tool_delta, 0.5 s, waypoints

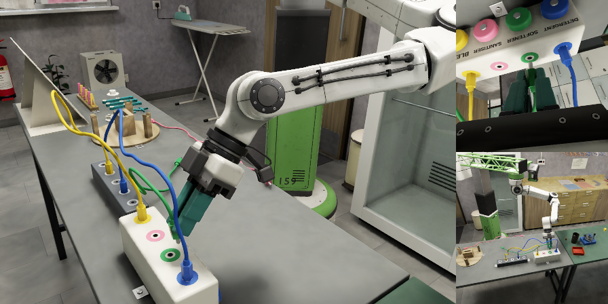R -75 347 471, -51 79 -34, 48 -6 -87, 15. Base. Camera 1300, 0 43 90, 100 0 0

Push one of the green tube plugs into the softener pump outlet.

R497501515500488488485 B500500500
